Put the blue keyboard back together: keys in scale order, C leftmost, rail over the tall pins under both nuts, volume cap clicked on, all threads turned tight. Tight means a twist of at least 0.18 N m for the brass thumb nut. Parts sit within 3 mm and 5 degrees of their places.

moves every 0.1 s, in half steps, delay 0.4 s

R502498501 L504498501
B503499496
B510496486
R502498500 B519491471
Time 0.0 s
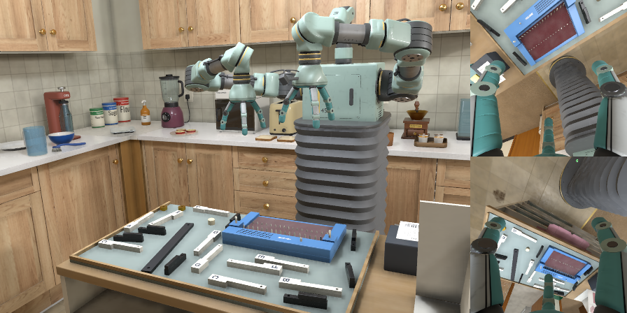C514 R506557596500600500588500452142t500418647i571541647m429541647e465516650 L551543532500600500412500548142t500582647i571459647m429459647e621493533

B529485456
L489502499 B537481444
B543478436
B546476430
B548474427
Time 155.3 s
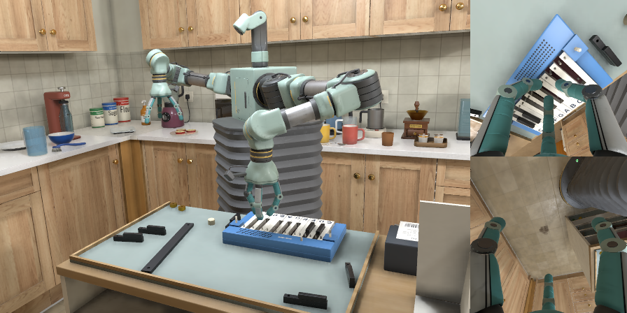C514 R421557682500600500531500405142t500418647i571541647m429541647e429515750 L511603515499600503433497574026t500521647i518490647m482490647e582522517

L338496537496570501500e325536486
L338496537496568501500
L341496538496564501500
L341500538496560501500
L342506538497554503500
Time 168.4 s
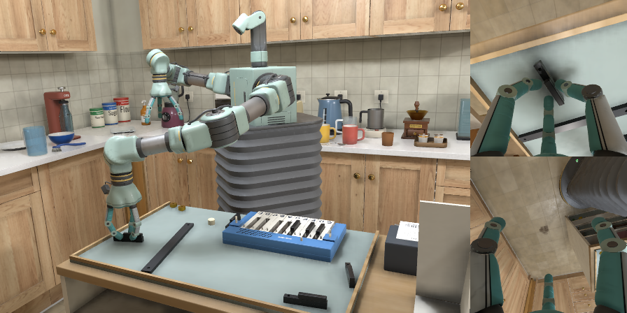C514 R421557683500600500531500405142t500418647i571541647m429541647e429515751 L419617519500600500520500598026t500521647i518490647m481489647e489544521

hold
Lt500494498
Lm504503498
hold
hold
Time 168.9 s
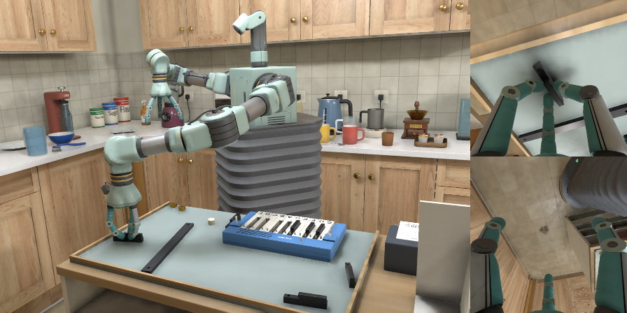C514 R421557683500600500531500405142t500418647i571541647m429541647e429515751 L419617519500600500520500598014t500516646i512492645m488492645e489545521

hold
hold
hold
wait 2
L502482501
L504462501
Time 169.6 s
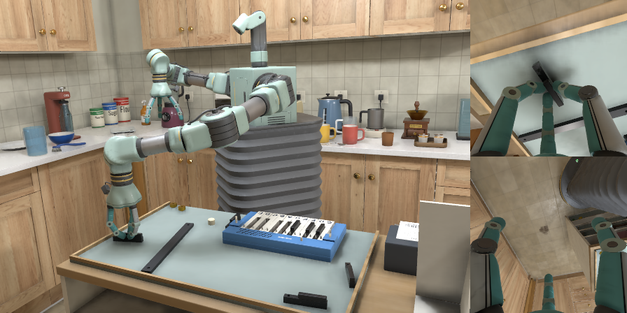C514 R421557683500600500531500405142t500418647i571541647m429541647e429515751 L419617519500600500520500598012t500516646i511492645m490492645e489545521

L516428500500494500500
L537404499502488500500
L578406497504476499500
L616426495504466499500
L646458492506456499500
L659478491506450499500
L663492492506446499500
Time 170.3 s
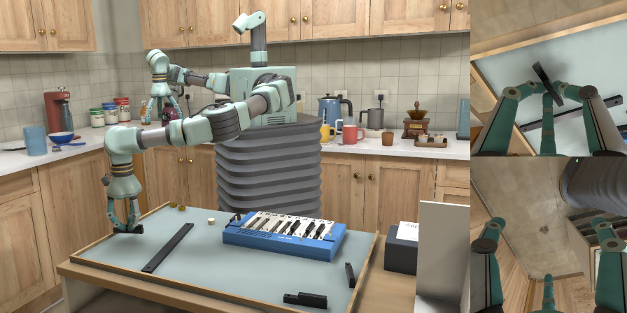C514 R421557683500600500531500405142t500418647i571541647m429541647e429515751 L421609519500600500517500599012t500516646i511492645m490492645e491540519

L663498494506444499500
L662498494507440496500
L662498494507438496500
L662496494507436496500
L662498494507436494500
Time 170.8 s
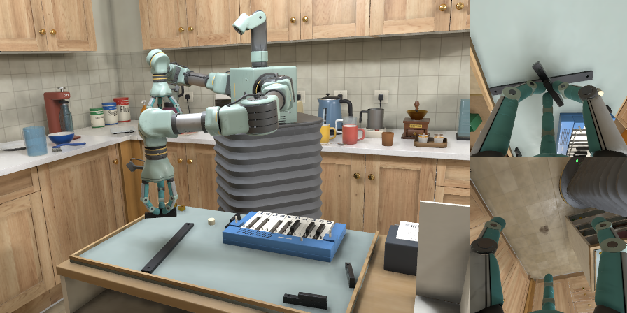C514 R422557682500600500531500405142t500418647i571541647m429541647e429515751 L448599518499600503488497599012t500516646i511492645m490492645e518535508

L662498494507438494500
L662498494507440494500
L663498494507444494500
L662498494507448494500e641454559
L661502492507452494500e631458568
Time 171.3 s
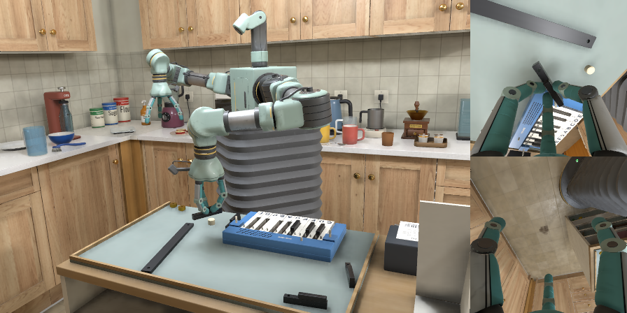C514 R422557682500600500531500405142t500418647i571541647m429541647e429515750 L481599516499600507447493584011t500516646i511492645m490492645e551531506

L653510494505458495500e617466571
L623526498503470495500
L586536499501480498500
L546530501501490498500m502504499
hold
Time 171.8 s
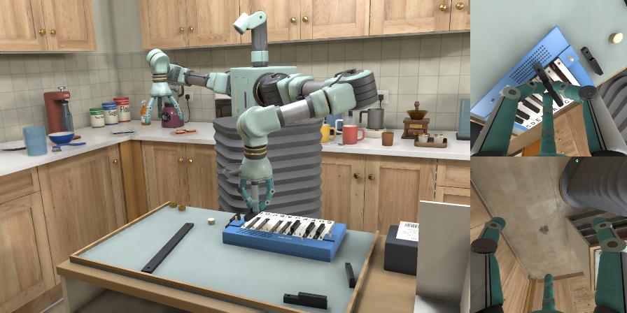C514 R422557682500600500531500405142t500418647i571541647m429541647e429515750 L514600515499599512418493557011t500516646i511492645m490492645e582522517

hold
Lm503503498
L502498501
hold
L502498501500502500500
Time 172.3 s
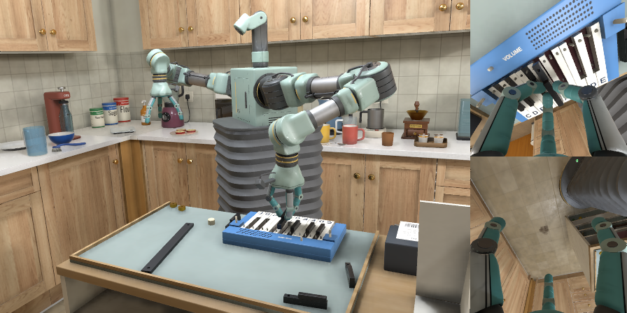C514 R422557682500600500531500405142t500418647i571541647m429541647e429515750 L531605514499599513410493543012t500516646i511492645m490492645e593518525

L502500501
L500502502502504500500
L500504502
L500508502
L502510501
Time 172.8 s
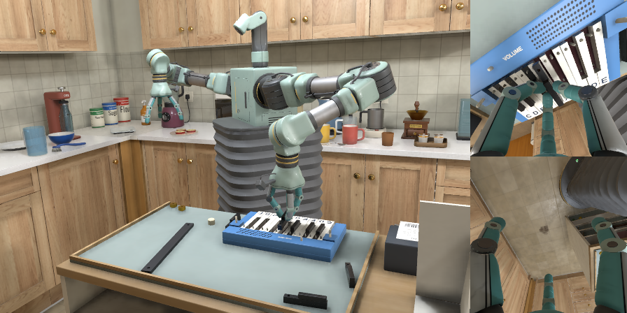C514 R422557682500600500531500405142t500418647i571541647m429541647e429515750 L531606514499599513410494543011t500516646i511492645m490492645e593518525

L502512501
L502512501
L500512502498500500500
L501510504495500503500
L503510505493500504500
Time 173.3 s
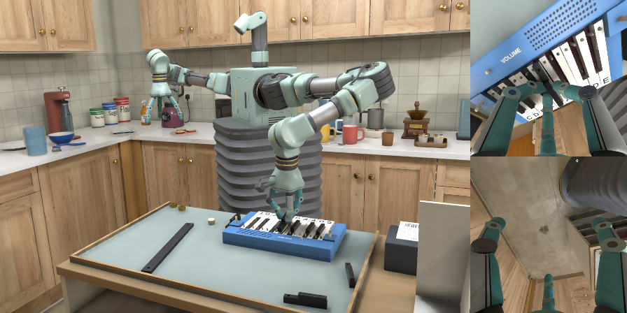C514 R422557682500600500531500405142t500418647i571541647m429541647e429515750 L531607514500599514411493545011t500516646i511492645m490492645e592519524

L503510505489500505500
L505510505487500505500
L504508507485500508500
L503502505487500507500t500498499i499502499m501502499
L501496506493500504500t500499500i500499500m500500501
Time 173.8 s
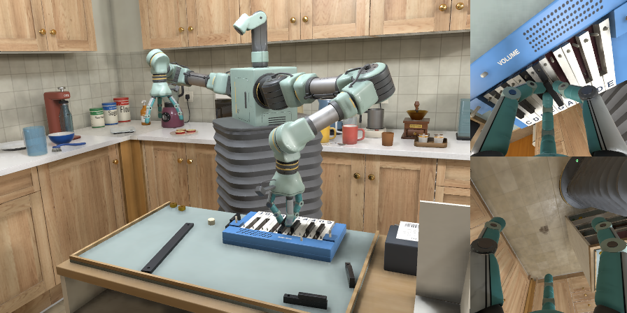C514 R422557682500600500531500405142t500418647i571541647m429541647e429515750 L531610514499599512411493545011t500516646i510492645m490492645e592519524

L503492503t500501500i502499500m499499500
L502492501t500503500i503499500m497498500
hold
hold
L502496501m499500500
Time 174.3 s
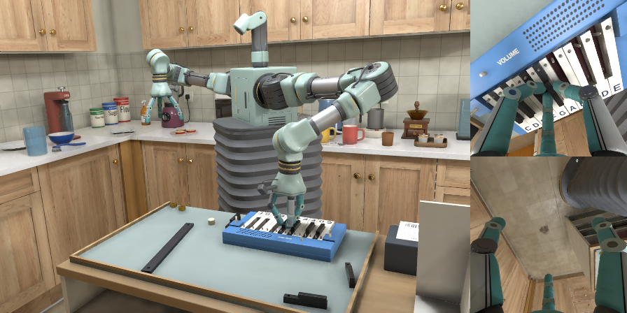C514 R422557682500600500531500405142t500418647i571541647m429541647e429515750 L532612515495600504411494546012t500516647i510492645m490492645e595519526

hold
hold
L490474511e500502500
L475454523m499499500e500500498
L441446546498498499500i502499501m497499501e471506476
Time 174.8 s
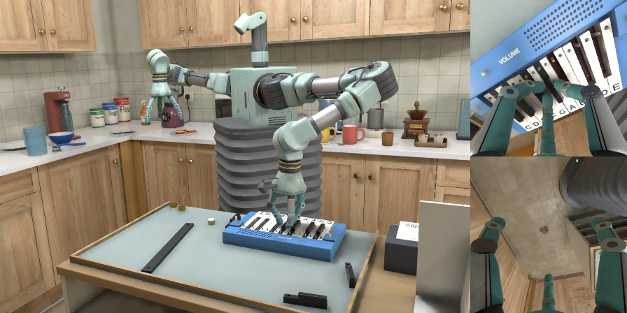C514 R422557682500600500531500405142t500418647i571541647m429541647e429515750 L532611515495600504411494546017t500519647i513491645m488491645e595519526

L410458570497496497500i503499501e436522450
L386476589497494495500m497500501
L376490595497494495500t500501500i503499501
L371502594497494495500m498500501
L378512589497494495500
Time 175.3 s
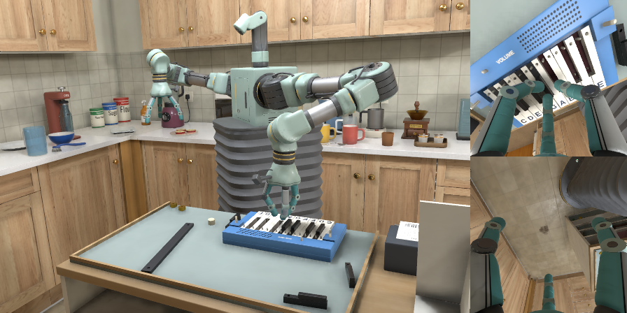C514 R422557682500600500531500405142t500418647i571541647m429541647e429515750 L527605519495600503411494545019t500519647i514491645m486490645e595519526

L405528573
L439540553498496499500
L473534532
hold
hold
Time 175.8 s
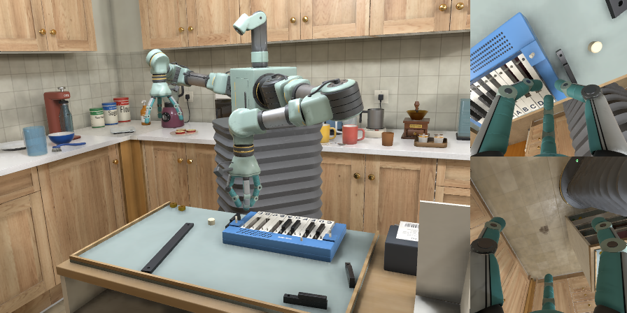C514 R421557682500600500531500405142t500418647i571541647m429541647e429515750 L501605537500600501409499542023t500520647i517490646m483490646e568528511

hold
hold
hold
hold
hold
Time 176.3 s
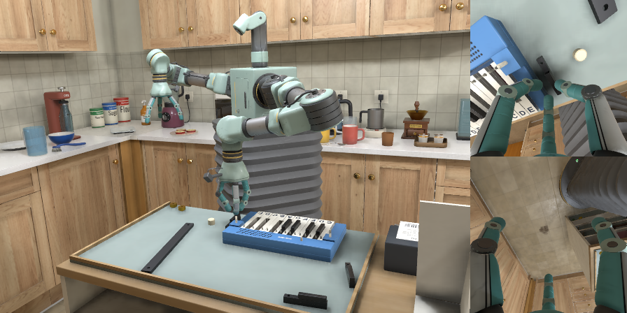C514 R422557682500600500531500405142t500418647i571541647m429541647e429515750 L496610542500600500408500540023t500520647i517490646m483490646e554533507

L500498500
hold
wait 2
L502508501500502500500
L502520501
L502530501500504500500
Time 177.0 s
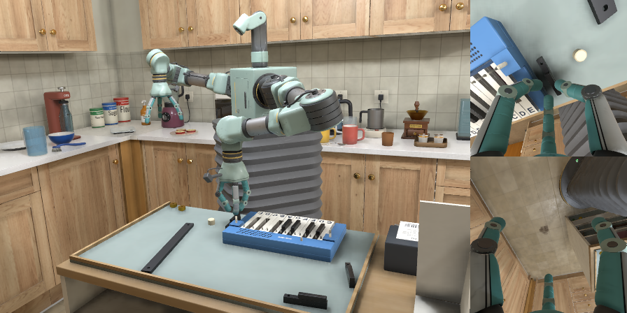C514 R422557682500600500531500405142t500418647i571541647m429541647e429515750 L495610542500600500409500540023t500520647i517490646m483490646e554533507

L502532501
L502528501
L502522501
hold
L500504502
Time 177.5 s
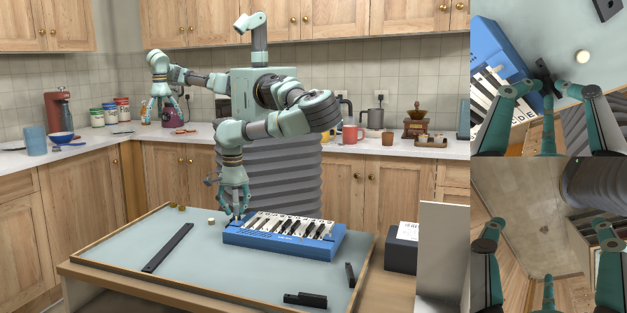C514 R422557682500600500531500405142t500418647i571541647m429541647e429515750 L495613541500600500409500542023t500520647i517490646m483490646e553534507

hold
Lt500496500i497502500m503502500
Lt500495500m504502500
Lt500495500i497502500
Lt500498499m502501499
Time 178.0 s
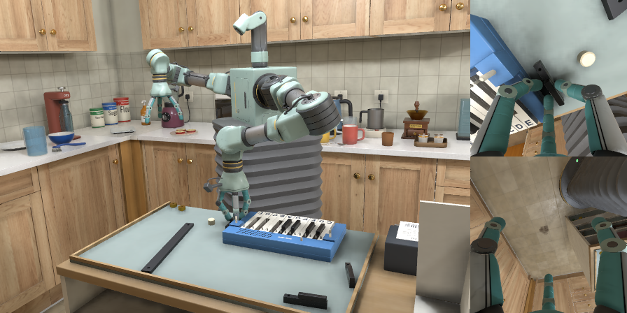C514 R422557682500600500531500405142t500418647i571541647m429541647e429515750 L495617541500600500409500542023t500520647i517490646m483490646e552535507

Lt500496498i495503498m506504497
L502498501t500495497i494504496m506504496
Li494504497m506504497
Lt500495498m504504498
Lt500495498i498503499m503504499
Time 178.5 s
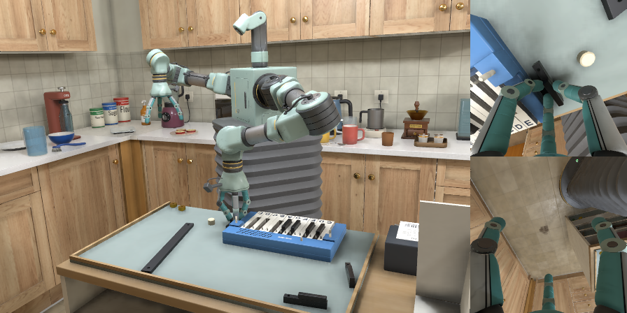C514 R422557682500600500531500405142t500418647i571541647m429541647e429515750 L495617542500600500409500542017t500516647i515491646m486491647e552535507

Lm502504499
Lt500494498
hold
hold
hold
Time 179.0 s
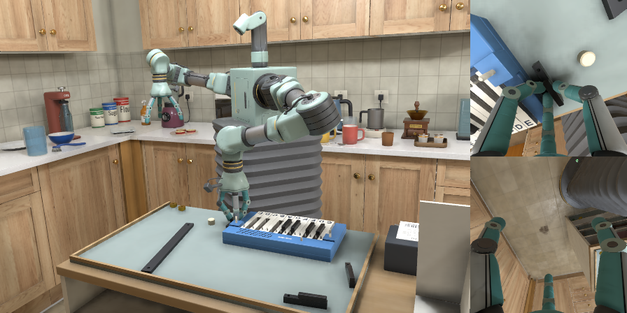C514 R422557682500600500531500405142t500418647i571541647m429541647e429515750 L495617542500600500409500542012t500516646i511492645m489493645e552535507

Li499504499m501505498
hold
hold
hold
L502486501
L502470501
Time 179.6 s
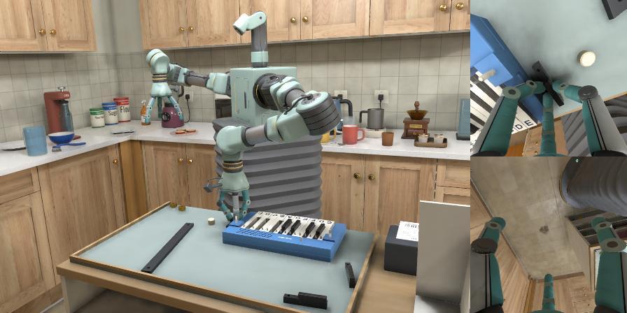C514 R422557682500600500531500405142t500418647i571541647m429541647e429515750 L495617542500600500409500542012t500516646i511492645m489493645e552535507

L505440497
L515416486502500500500i500504499m501504499
L540408463506502500500
L570418441510504499500
L596444424513504501500e640456549
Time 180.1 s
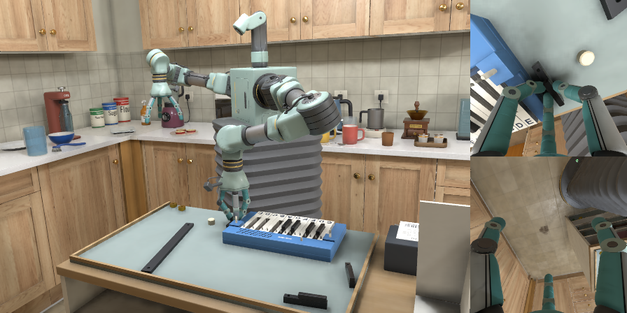C514 R421557682500600500531500405142t500418647i571541647m429541647e429515750 L495616542500600500409500542012t500516647i511492645m489493645e553535507

L611470416515504500500
L614494413515504500500
L610510414514504499500
L586526431
L557534455506502499500
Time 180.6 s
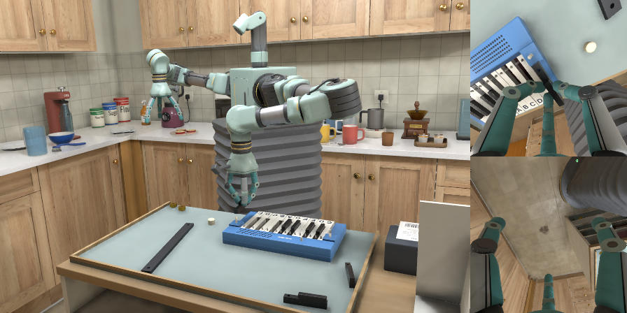C514 R421557682500600500531500405142t500418647i571541647m429541647e429515750 L504600533500600504410498544012t500516647i512493645m489493645e571526512

L530530478502502500500
hold
hold
hold
hold
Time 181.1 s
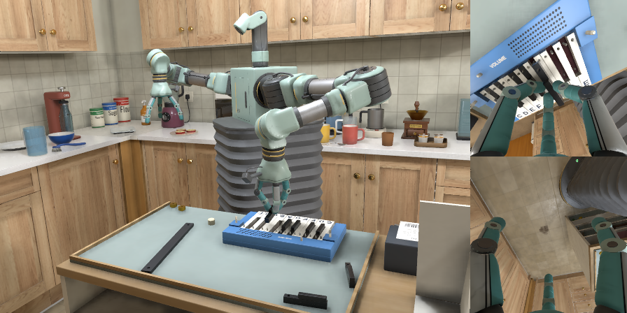C514 R422557682500600500531500405142t500418647i571541647m429541647e429515750 L524603518500599513411494545012t500516647i512493645m489493645e589521522

hold
hold
L500500502
L501502504500498500500
L501504504
